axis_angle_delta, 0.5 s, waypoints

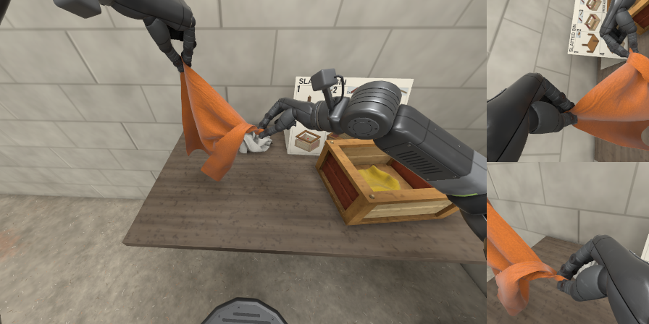R 523 -27 229, 4 69 -73, 96 17 21, 0, tips 14 36 126, 23 48 125, 9 51 127, -10 43 56, -22 41 51. L 527 145 380, 46 12 -88, -53 83 -17, 0, tips 15 -42 126, 24 -51 126, 4 -46 125, -10 -43 56, -22 -42 51. Base. Head 3 35. Camera 162 5 469, 71 4 -70, 5 -100 -1

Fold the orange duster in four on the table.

right position: 2.0 2.2 -2.4; rotation: 0.81 0.54 0.22 17.4; thumb: 0.3 2.6 -1.0; index: -0.3 -1.0 -0.5; middle: -0.4 -1.4 -0.8; ring: 0.0 0.0 0.0; little: 0.1 -0.1 0.1
left position: 1.5 -2.7 1.7; rotation: 0.77 -0.05 -0.64 16.2; thumb: 0.2 -2.4 -1.0; index: -0.4 1.3 -0.5; middle: 0.1 0.9 -0.5; ring: 0.0 0.0 0.0; little: 0.1 0.1 0.1
base: 0.0 0.0 0.0
head: 0.1 0.0
